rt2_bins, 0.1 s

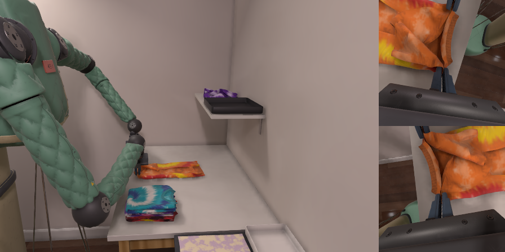R 430 335 824, 0 37 -93, 100 1 1, 4. L 420 496 825, 0 -38 -93, -100 -1 1, 5. Base. Camera 442 -1033 1472, 19 94 -27, 98 -19 2

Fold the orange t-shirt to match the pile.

0 128 128 124 128 128 128 241 128 128 124 128 128 128 240 128 128 128
